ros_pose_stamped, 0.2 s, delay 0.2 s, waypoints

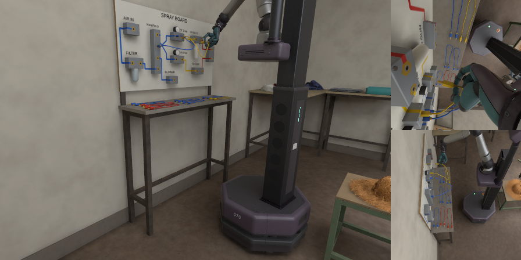R 549 17 1172, 26 91 -32, -27 -25 -93, 0, tips 17 37 106, 21 52 108, 7 45 63, -10 42 56, -22 42 51. Base. Camera -670 1207 996, 71 -66 -25, -67 -74 2
pose: {position: {x: 0.5487, y: 0.0168, z: 1.1722}, orientation: {x: -0.789, y: 0.192, z: -0.025, w: 0.583}}
gripper: {position: 0.0000}
thumb: {thumb_x: 0.0168, thumb_y: 0.0365, thumb_z: 0.1058}
index: {index_x: 0.0209, index_y: 0.0521, index_z: 0.1079}
middle: {middle_x: 0.0067, middle_y: 0.0449, middle_z: 0.0629}
ring: {ring_x: -0.0100, ring_y: 0.0425, ring_z: 0.0559}
little: {little_x: -0.0220, little_y: 0.0420, little_z: 0.0507}
base: {forward: 0.0000, left: 0.0000, turn_left: 0.000}

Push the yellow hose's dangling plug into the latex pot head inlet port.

pose: {position: {x: 0.5717, y: 0.0058, z: 1.1963}, orientation: {x: -0.819, y: 0.094, z: -0.053, w: 0.564}}
thumb: {thumb_x: 0.0182, thumb_y: 0.0462, thumb_z: 0.1009}
index: {index_x: 0.0207, index_y: 0.0434, index_z: 0.1027}
middle: {middle_x: 0.0068, middle_y: 0.0450, middle_z: 0.0629}
ring: {ring_x: -0.0101, ring_y: 0.0426, ring_z: 0.0558}
little: {little_x: -0.0212, little_y: 0.0411, little_z: 0.0514}
base: {forward: 0.0001, left: 0.0000, turn_left: 0.000}
